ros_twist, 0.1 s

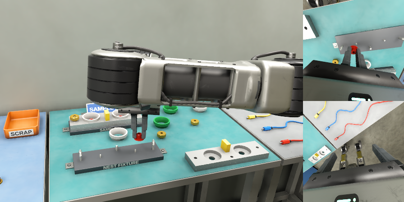R 388 -110 279, 0 0 -100, 0 -100 0, 110. L 264 499 75, 0 -1 -100, 0 100 -1, 15. Base. Camera -422 438 491, 91 4 -41, 6 -100 4

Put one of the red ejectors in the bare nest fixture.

right_twist: {linear: {x: 0.000, y: 0.000, z: 0.000}, angular: {x: 0.00, y: 0.00, z: 0.00}}
right_gripper: {position: 0.110}
left_twist: {linear: {x: -0.010, y: 0.013, z: -0.070}, angular: {x: 0.00, y: 0.00, z: 0.00}}
left_gripper: {position: 0.009}
cmd_vel: {linear: {x: 0.000, y: 0.000}, angular: {z: 0.00}}
